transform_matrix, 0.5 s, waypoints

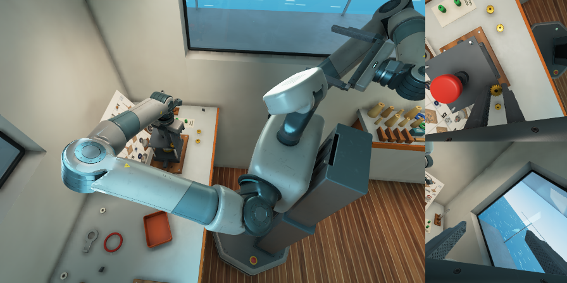R 56 -267 1406, 95 -30 -8, -17 -72 67, 128. L 490 42 996, 0 0 -100, -100 -5 0, 25. Base. Camera 86 430 1783, 26 -50 -82, -89 -45 0
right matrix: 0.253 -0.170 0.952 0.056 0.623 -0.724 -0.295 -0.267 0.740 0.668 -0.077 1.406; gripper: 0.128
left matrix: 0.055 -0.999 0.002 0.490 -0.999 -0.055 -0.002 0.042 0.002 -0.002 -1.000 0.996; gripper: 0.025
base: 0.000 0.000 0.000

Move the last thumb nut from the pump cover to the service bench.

right matrix: 0.253 -0.170 0.952 0.055 0.623 -0.724 -0.295 -0.267 0.740 0.668 -0.077 1.406
left matrix: -0.095 -0.995 0.002 0.478 -0.995 0.095 -0.002 0.047 0.002 -0.002 -1.000 1.024; gripper: 0.000
